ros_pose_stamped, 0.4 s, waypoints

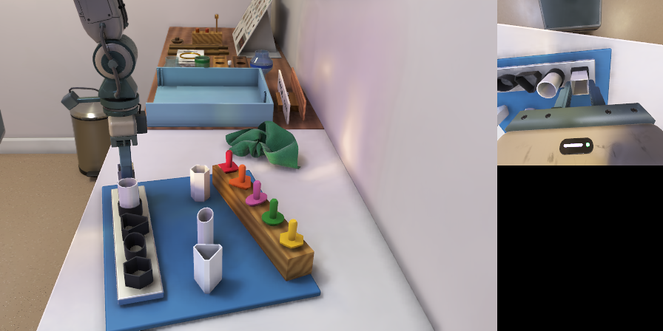R 414 39 98, -1 1 -100, -2 100 1, 31. Base. Camera 427 -801 552, 24 84 -48, 97 -26 3
pose: {position: {x: 0.4143, y: 0.0391, z: 0.0976}, orientation: {x: 0.011, y: -1.000, z: -0.005, w: 0.006}}
gripper: {position: 0.0311}
base: {forward: 0.0000, left: 0.0000, turn_left: 0.000}

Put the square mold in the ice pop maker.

pose: {position: {x: 0.4144, y: 0.0392, z: 0.0975}, orientation: {x: 0.008, y: -1.000, z: 0.001, w: 0.004}}
gripper: {position: 0.0461}
base: {forward: -0.0003, left: 0.0000, turn_left: 0.000}
